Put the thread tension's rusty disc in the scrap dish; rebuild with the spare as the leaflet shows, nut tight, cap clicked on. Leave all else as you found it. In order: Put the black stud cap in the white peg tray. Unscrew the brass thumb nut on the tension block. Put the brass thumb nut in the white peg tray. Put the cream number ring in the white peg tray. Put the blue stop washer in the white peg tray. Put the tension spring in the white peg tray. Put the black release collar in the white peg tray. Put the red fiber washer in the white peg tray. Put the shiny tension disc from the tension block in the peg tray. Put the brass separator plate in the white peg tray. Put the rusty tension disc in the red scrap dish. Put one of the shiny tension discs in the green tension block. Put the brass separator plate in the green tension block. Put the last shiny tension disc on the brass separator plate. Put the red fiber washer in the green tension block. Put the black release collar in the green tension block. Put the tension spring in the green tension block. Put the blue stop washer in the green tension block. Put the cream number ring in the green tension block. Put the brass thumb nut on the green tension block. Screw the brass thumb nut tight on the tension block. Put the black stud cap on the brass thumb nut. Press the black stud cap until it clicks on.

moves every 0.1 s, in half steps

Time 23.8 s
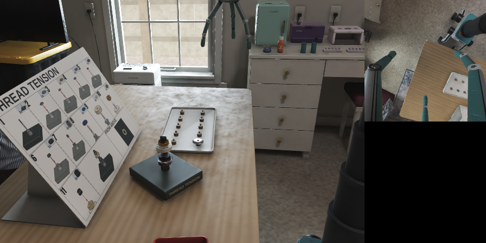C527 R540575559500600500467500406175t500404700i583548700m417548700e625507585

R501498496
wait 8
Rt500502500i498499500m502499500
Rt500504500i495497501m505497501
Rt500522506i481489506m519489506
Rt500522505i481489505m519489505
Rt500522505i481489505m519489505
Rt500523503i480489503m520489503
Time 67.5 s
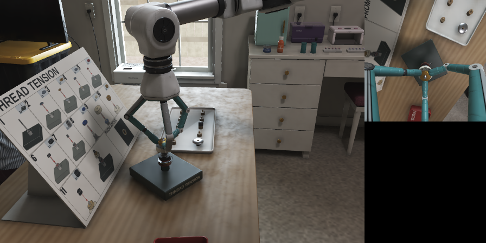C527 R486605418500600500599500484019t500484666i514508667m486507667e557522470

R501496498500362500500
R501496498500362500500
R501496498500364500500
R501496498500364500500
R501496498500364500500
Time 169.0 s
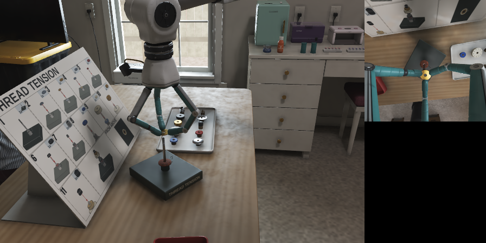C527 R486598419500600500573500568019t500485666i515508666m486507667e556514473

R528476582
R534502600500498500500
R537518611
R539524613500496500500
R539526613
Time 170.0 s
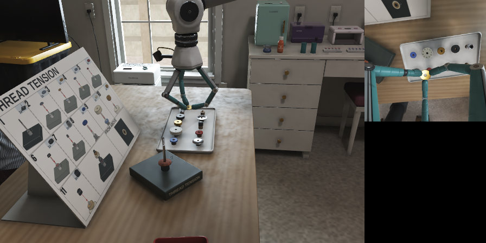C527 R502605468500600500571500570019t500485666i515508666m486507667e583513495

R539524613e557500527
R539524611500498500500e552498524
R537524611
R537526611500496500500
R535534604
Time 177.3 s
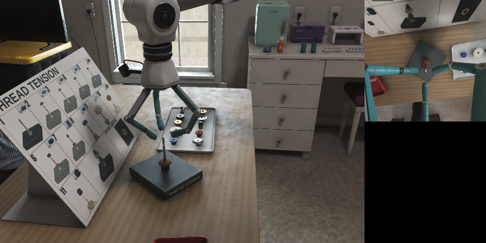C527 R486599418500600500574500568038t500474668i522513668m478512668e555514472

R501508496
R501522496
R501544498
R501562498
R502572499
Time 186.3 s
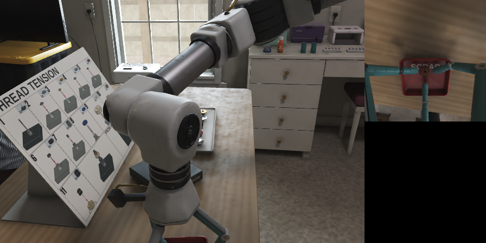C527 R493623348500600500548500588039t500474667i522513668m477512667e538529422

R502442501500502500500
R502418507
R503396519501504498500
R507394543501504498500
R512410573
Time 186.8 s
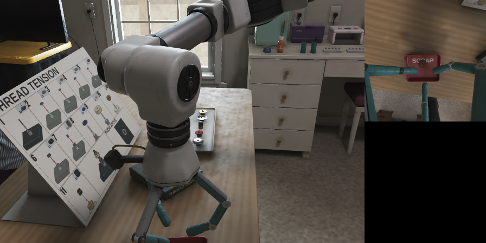C527 R493606352500600500550500587039t500474667i522513668m477512667e536520429

R516440599500504500500
R517468618500504500500
R519488627501504498500
R520496629501504498500
R520498629
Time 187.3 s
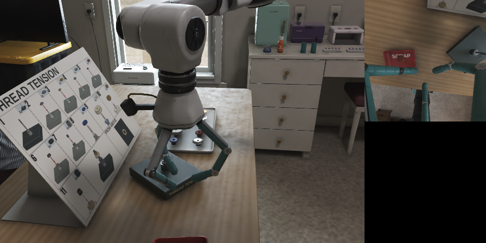C527 R496599377499600500552501585039t500474667i522513668m477512667e543515452

R521498627501504498500
R521498627
R521498627502504499500
R518498629502504501500
R518498629
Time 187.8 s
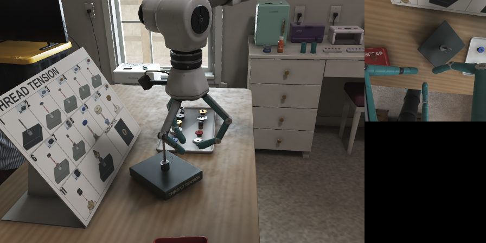C527 R500598405500600500555500584039t500474667i522513668m477512667e556513473

R520498629500504500500
R520498629501504498500
R520500629501504498500
R519498627501504498500
R519508625
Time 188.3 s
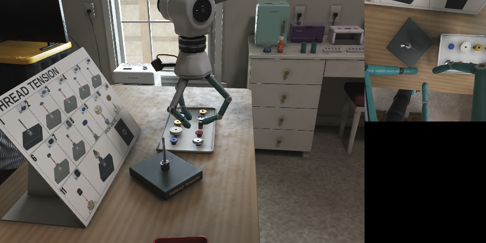C527 R504599434500600499557500582039t500474667i522513668m477512667e573512489

R519524619502504501500
R516552599502504501500
R510578571502504501500
R506588541
R505584520502504501500
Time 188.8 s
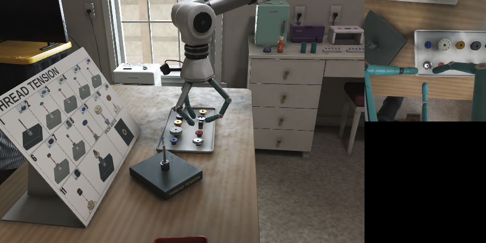C527 R507611454500600500559500581039t500474667i522513668m477512667e583516494

R502566507
R502546501
R501524498
R503510497
hold
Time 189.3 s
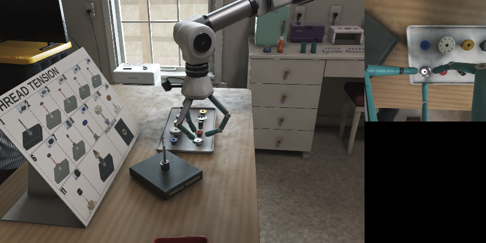C527 R507621455500600500560500580039t500474667i522513668m477512667e583520493

hold
hold
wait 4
R501506498
R501516496
R501524496
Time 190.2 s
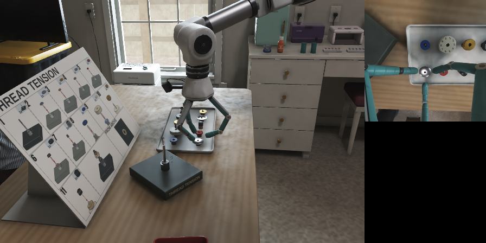C527 R507622455500600500560500580039t500474667i522513668m477512667e583521493

R501526496
R501520496
R502512499
R502504499
hold
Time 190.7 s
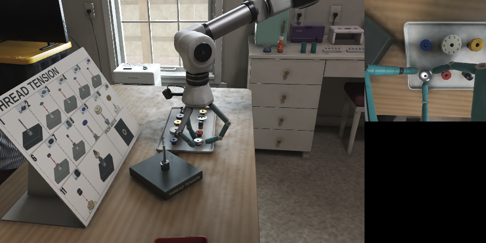C527 R507626455500600500560500580039t500474667i522513668m477512667e582523492

hold
hold
Rt500505500i496497500m504498501
R501496498
Rt500505500i496497500m504498500
Rt500505500i495497500m505498500
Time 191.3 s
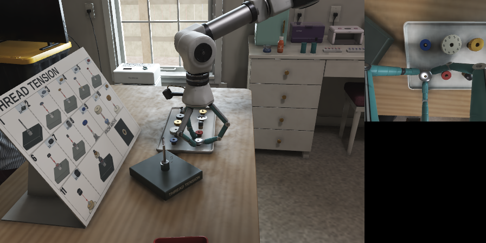C527 R507626455500600500560500580030t500479668i519511668m481511668e582523492

Rt500500499i499500500m505498500
Rt500503498i496498498m504498498
Rt500507495i491495494m508495494
Rt500510495i487493492m511494493
hold
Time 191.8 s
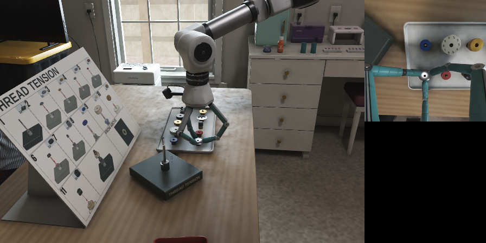C527 R507626455500600500560500580022t500483665i515509666m484509666e582523492

Rt500505499i494496498m507497498
Rt500501501i497498500m503499500
hold
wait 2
R501496498
R501490498e499492502
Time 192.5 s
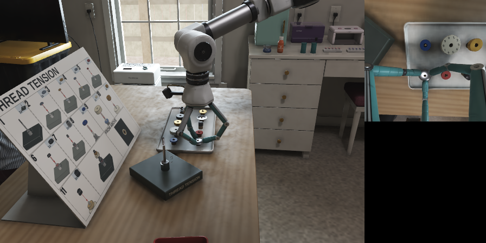C527 R507626455500600500560500580022t500483666i515509667m484509667e582522492

R501480496e501486504
R501468496500502500500
R501452496
R500436494500504500500
R494418484500506500500
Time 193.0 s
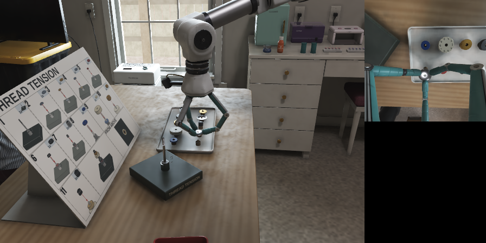C527 R507619455500600500561500579022t500483666i515509667m484509667e583518493

R485404469500508500500
R474406450500510500500
R462418432501510498500
R455436418501508498500
R449448408501508498500
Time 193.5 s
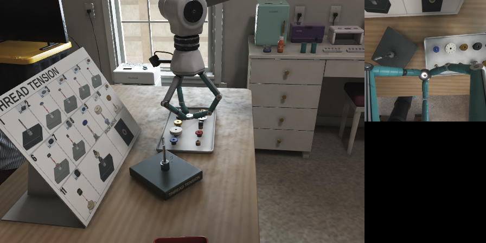C527 R501601444500600500566500575022t500483666i515509667m484509667e575512490

R449456404500508500500
R447458403500510500500
R448464406500508500500
R451472411500508500500
R461492428499508502500
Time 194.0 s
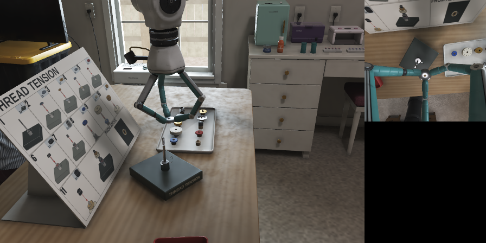C527 R488593423501600500571499570022t500483666i515509667m484509667e560511477

R474512448499508502500
R487522472i498497498m503498498
R495522486499504502500
hold
hold
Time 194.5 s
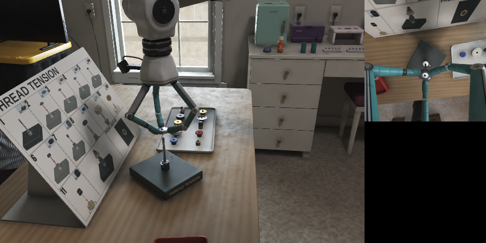C527 R486596418500600500574500568022t500483666i515509667m485509667e555513472

hold
hold
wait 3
R502512499
R502524501
R502528501
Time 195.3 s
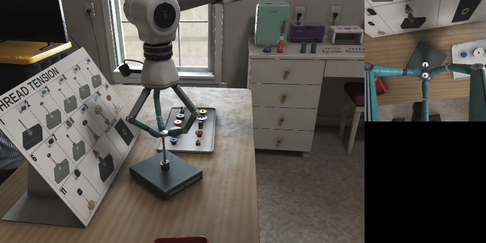C527 R486599418500600499574501568022t500483666i515509667m485509667e556514472

R501518498
R501510498
R501506498
R501504498
hold
